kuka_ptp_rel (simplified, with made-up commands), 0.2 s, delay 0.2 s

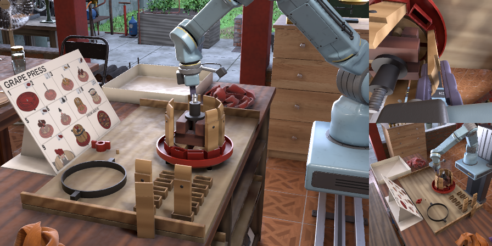R joints -39 42 -47 106 17 64 -60, 533 54 170, -10 -3 -99, 31 -95 0, 15. Torso joints 583. Base. Camera 167 1302 621, 28 -88 -37, -95 -30 0

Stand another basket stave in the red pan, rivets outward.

PTP_REL {A1 -0.27, A2 -0.30, A3 -0.18, A4 -0.03, A5 -0.40, A6 0.33, A7 0.22}
GRIP(23.1)
